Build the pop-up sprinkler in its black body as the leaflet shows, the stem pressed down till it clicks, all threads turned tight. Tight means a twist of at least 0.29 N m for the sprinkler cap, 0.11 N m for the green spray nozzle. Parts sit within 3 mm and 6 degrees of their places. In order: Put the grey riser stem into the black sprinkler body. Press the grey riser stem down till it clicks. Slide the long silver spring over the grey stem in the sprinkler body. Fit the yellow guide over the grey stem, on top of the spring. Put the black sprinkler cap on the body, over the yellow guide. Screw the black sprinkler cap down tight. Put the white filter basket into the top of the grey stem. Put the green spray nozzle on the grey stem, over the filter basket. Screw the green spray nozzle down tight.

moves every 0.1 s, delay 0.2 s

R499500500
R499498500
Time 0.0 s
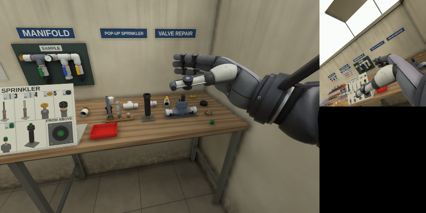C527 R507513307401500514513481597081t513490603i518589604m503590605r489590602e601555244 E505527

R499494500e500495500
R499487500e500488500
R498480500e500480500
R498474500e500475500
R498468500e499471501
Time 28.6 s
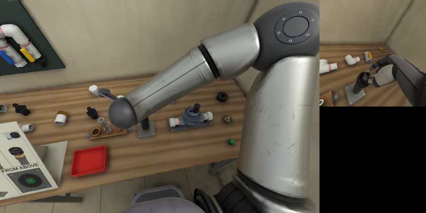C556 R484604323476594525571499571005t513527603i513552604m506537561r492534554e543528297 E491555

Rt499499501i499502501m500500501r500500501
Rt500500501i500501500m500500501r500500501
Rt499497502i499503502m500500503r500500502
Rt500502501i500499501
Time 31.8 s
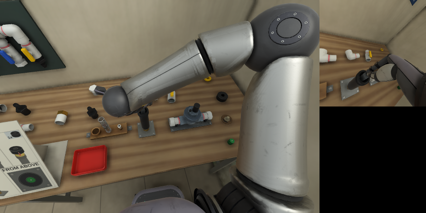C556 R483605323484597515565499576000t510537604i516542605m506538554r492536548e541529298 E491555

Rt504510497i501490496m500500501r500499500
Rt504506499i501493498m500500499r500500499
R501501500t503503499i501496499m500500501r500500501
R502499499t503502499i501496499m500499502r500500502
R502499499t503497499i500501500m500499504r500499503
Rt502489500i499510501m500499506r500499505
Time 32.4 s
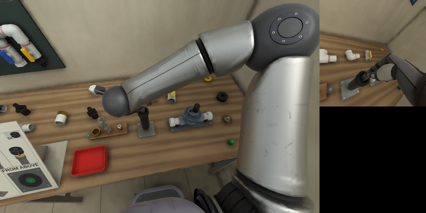C556 R483605323484597515565499576000t510537604i514543606m506538554r492536548e542529298 E491555

Rt502483500i499518501m500500506r500499505
Rr500499505
Ri499510498
hold
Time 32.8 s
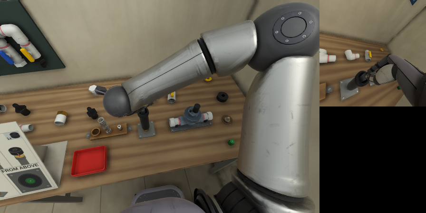C556 R484605323484597515565499576008t512524604i514554607m506536561r492534553e542528297 E491555

Rt500499500
hold
R499505499t501501500i500499500
R500510499
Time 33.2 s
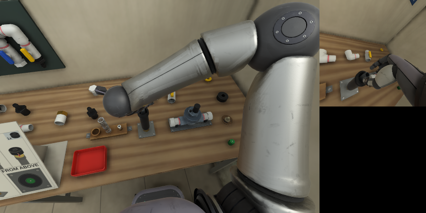C556 R484605323484597515565499576017t512519604i513560605m506537562r492534556e542528297 E491555

R500515499
R500516499
hold
R499506499
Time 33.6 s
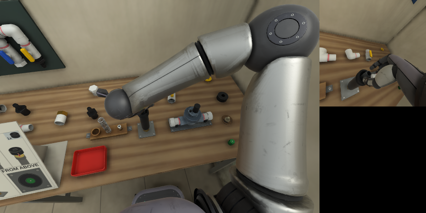C556 R484608323484597515565499576016t513519604i513559605m506537562r492534556e541530298 E491555

hold
Rt500503500i500496500
Rt500504500
Ri500495500
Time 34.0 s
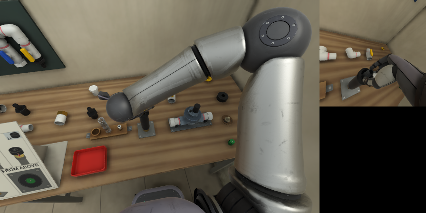C556 R484610323484597515565499576015t513520604i513558605m506537562r492534556e540530299 E491555

Rt500503500i500495500
Rt499503500i500495500
Rt499503500i500495500
Rt500504500i500499500
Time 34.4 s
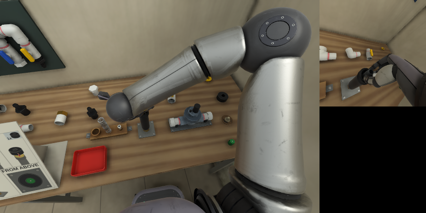C556 R484610323484597515565499576008t513524604i513553606m506537562r492534556e540530299 E491555

Rt501504499i501494498r500500499
Rt501511497i502487496m500500498r500500498
Rt501516494i503482493m500500497r500500497
hold
R499499499t501516494i503482493m500500497r500500498
R499497499t501516495r500500498
R499496499m500500497r500500498
R500496499
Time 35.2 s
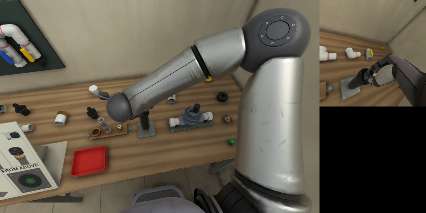C556 R484610323484597515565499576005t513526604i513551605m506537558r492534552e540530299 E491555

R500496499m500500497r500500498
hold
hold
Rm500501498r500501498
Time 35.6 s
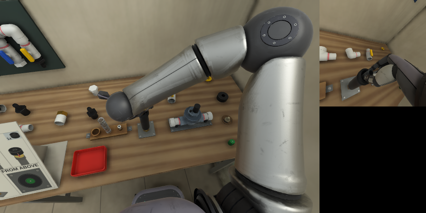C556 R484609323484597515565499576005t513526604i513550605m506537555r492534550e541530298 E491555

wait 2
R499500499t501509498i502492498
R499501499t501500500i500501500m500499501r500499501
Rt500499500i500502500
Rt500497500i499502500
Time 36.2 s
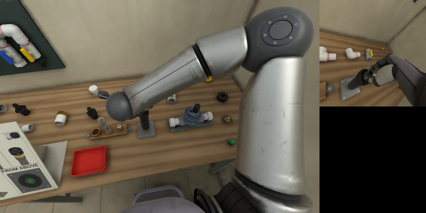C556 R484609323484597515565499576006t513525604i513550606m506538553r492535548e540530298 E491555

Rt500496500i499503500
R500500499t500494500i500507500m500500502r500500502
Rt500496500m500500503r500500504
Rt500498500r500500505
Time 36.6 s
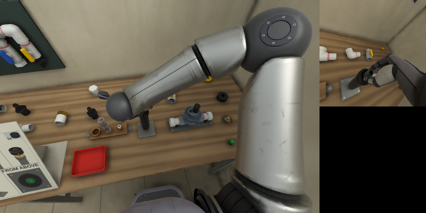C556 R484610323484597515565499576011t513522605i513554606m506537554r492534549e540530299 E491555

Rm499500505r500500504
R499498499m499500505r500500503
R499488499m500500505
R497477499501499501500t500498500i500502500
